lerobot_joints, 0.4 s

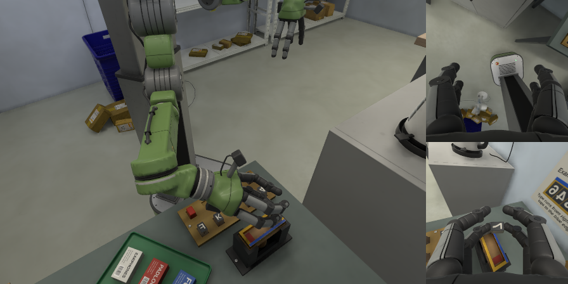R joints 62 -6 14 89 97 -107 26, 453 -421 960, 83 34 -44, 48 -84 26, 19, tips 18 -18 146, 18 18 147, -18 19 147, -18 -19 147. L joints -8 -56 90 84 118 155 -157, 360 139 1049, 5 -7 -100, -20 -98 6, 126, tips 18 74 147, 18 -74 147, -18 -74 147, -18 74 147. Torso joints 811. Base. Camera 464 -723 1416, -31 65 -69, 92 39 -5
{"right_j1.pos": 61.9, "right_j2.pos": -5.8, "right_j3.pos": 13.8, "right_j4.pos": 89.3, "right_j5.pos": 97.2, "right_j6.pos": -106.9, "right_j7.pos": 26.4, "right_grip.pos": 15, "right_thumb_x.pos": 18.4, "right_thumb_y.pos": -17.8, "right_thumb_z.pos": 146.3, "right_index_x.pos": 18.4, "right_index_y.pos": 17.7, "right_index_z.pos": 146.6, "right_middle_x.pos": -18.4, "right_middle_y.pos": 19.1, "right_middle_z.pos": 147.0, "right_ring_x.pos": -18.4, "right_ring_y.pos": -18.6, "right_ring_z.pos": 146.8, "left_j1.pos": -8.4, "left_j2.pos": -55.9, "left_j3.pos": 90.3, "left_j4.pos": 84.4, "left_j5.pos": 118.1, "left_j6.pos": 154.9, "left_j7.pos": -157.2, "left_grip.pos": 100, "left_thumb_x.pos": 18.4, "left_thumb_y.pos": 74.0, "left_thumb_z.pos": 146.6, "left_index_x.pos": 18.4, "left_index_y.pos": -74.1, "left_index_z.pos": 146.5, "left_middle_x.pos": -18.4, "left_middle_y.pos": -74.1, "left_middle_z.pos": 146.5, "left_ring_x.pos": -18.4, "left_ring_y.pos": 74.1, "left_ring_z.pos": 146.5, "t1.pos": 811.3, "forward.pos": 0.0, "left.pos": 0.0, "turn_left.pos": 0.0}

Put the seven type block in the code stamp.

{"right_j1.pos": 59.8, "right_j2.pos": 3.5, "right_j3.pos": 14.9, "right_j4.pos": 78.8, "right_j5.pos": 102.1, "right_j6.pos": -126.5, "right_j7.pos": 31.3, "right_grip.pos": 15, "right_thumb_x.pos": 18.4, "right_thumb_y.pos": -17.9, "right_thumb_z.pos": 146.4, "right_index_x.pos": 18.4, "right_index_y.pos": 18.0, "right_index_z.pos": 146.7, "right_middle_x.pos": -18.4, "right_middle_y.pos": 8.0, "right_middle_z.pos": 143.7, "right_ring_x.pos": -18.4, "right_ring_y.pos": -7.6, "right_ring_z.pos": 142.8, "left_j1.pos": -8.4, "left_j2.pos": -55.9, "left_j3.pos": 90.3, "left_j4.pos": 84.3, "left_j5.pos": 118.0, "left_j6.pos": 154.9, "left_j7.pos": -157.2, "left_grip.pos": 100, "left_thumb_x.pos": 18.4, "left_thumb_y.pos": 74.0, "left_thumb_z.pos": 146.6, "left_index_x.pos": 18.4, "left_index_y.pos": -74.1, "left_index_z.pos": 146.5, "left_middle_x.pos": -18.4, "left_middle_y.pos": -74.1, "left_middle_z.pos": 146.5, "left_ring_x.pos": -18.4, "left_ring_y.pos": 74.1, "left_ring_z.pos": 146.5, "t1.pos": 811.3, "forward.pos": 0.0, "left.pos": 0.1, "turn_left.pos": 0.0}
